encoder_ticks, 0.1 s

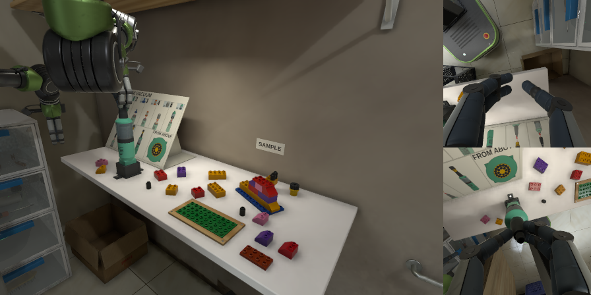R joints -27 -4 118 18 -83 152, 407 -21 255, -6 -6 -100, -52 -85 8, 15, tips 0 -15 143, 12 18 146, -12 16 146. L joints 0 -16 102 -34 -63 -120, 399 276 102, 0 0 -100, 63 77 0, 15, tips 0 17 146, 12 -16 147, -12 -16 147. Torso joints 756. Base. Camera -256 -548 380, 91 24 -32, 27 -96 3
1741,1999,3390,2254,1102,3774,15,0,-15,143,12,18,146,-12,16,146,2050,1869,3206,1663,1336,684,15,0,17,146,12,-16,147,-12,-16,147,756,0,0,2048

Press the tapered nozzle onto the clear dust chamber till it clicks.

1742,1998,3388,2255,1104,3773,24,0,-21,143,12,23,146,-12,22,146,2049,1869,3206,1663,1336,684,16,0,17,146,12,-15,147,-12,-17,147,756,0,0,2048
